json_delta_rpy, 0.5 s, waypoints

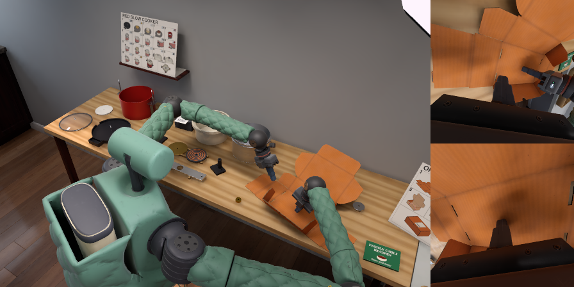R 725 -168 15, -2 30 -95, 7 -95 -30, 0. L 711 -7 104, 11 -47 -88, 6 -88 48, 0. Base. Camera -216 -872 1289, 45 65 -62, 81 -58 -2

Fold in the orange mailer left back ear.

{"right": {"position": {"x": 0.9, "y": 2.1, "z": -8.8}, "rotation": {"roll": -0.5, "pitch": -0.1, "yaw": 0.1}}, "left": {"position": {"x": 141.9, "y": 62.3, "z": -56.6}, "rotation": {"roll": -9.3, "pitch": 1.0, "yaw": -1.3}}, "base": {"forward": 0.0, "left": -0.3, "turn_left": -0.2}}
